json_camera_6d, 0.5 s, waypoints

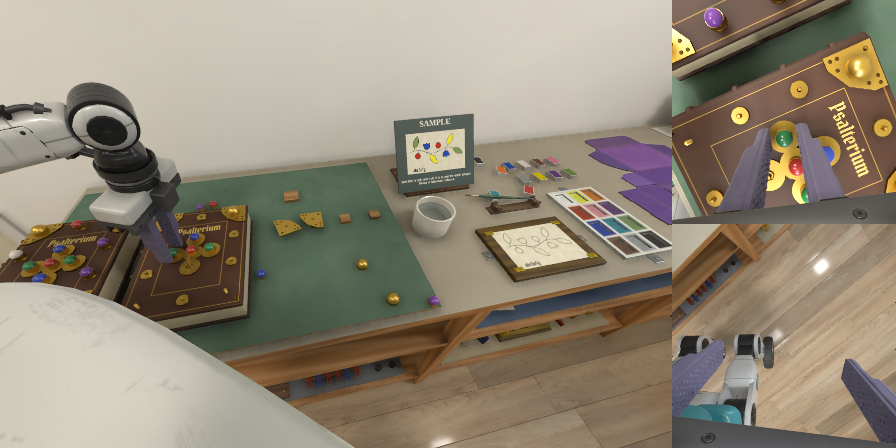R 385 132 127, 0 69 72, 80 44 -42, 128. L -320 47 490, -17 67 72, 7 -72 69, 28. Base. Head 27 46. Camera 477, 0 -69 -72
{"right": {"position": [0.385, 0.132, 0.127], "rotation": [0.603, -0.574, 0.554, 0.798, 0.436, -0.417], "gripper": 0.128}, "left": {"position": [-0.320, 0.047, 0.490], "rotation": [-0.983, -0.165, -0.077, 0.067, -0.720, 0.691], "gripper": 0.028}, "base": [0.000, 0.000, 0.000], "head": [0.473, 0.803]}

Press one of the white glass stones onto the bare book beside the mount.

{"right": {"position": [0.385, 0.132, 0.126], "rotation": [0.603, -0.574, 0.553, 0.798, 0.436, -0.417], "gripper": 0.128}, "left": {"position": [-0.383, -0.008, 0.499], "rotation": [-0.990, -0.130, -0.051, 0.058, -0.720, 0.692], "gripper": 0.033}, "base": [0.000, 0.000, 0.000], "head": [0.472, 0.803]}
